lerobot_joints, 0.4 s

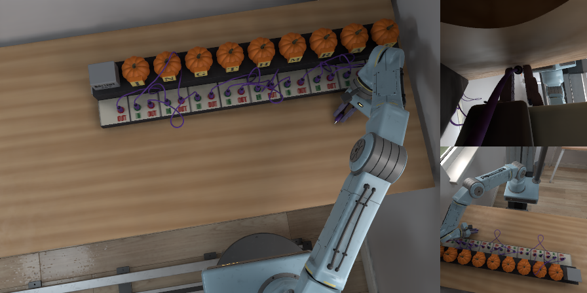R joints 35 72 8 52 -36 125 -24, 557 -252 14, -46 56 -69, -77 -64 0, 15. Torso joints 532. Base. Camera 335 139 1200, 15 -3 -99, -16 -99 0
{"j1.pos": 34.7, "j2.pos": 71.8, "j3.pos": 8.0, "j4.pos": 52.3, "j5.pos": -35.8, "j6.pos": 124.5, "j7.pos": -24.0, "grip.pos": 21, "t1.pos": 531.7, "forward.pos": 0.0, "left.pos": 0.0, "turn_left.pos": 0.0}

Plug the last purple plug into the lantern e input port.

{"j1.pos": 34.7, "j2.pos": 71.7, "j3.pos": 8.0, "j4.pos": 52.4, "j5.pos": -35.8, "j6.pos": 124.4, "j7.pos": -23.9, "grip.pos": 0, "t1.pos": 531.6, "forward.pos": 0.0, "left.pos": 0.1, "turn_left.pos": 0.0}
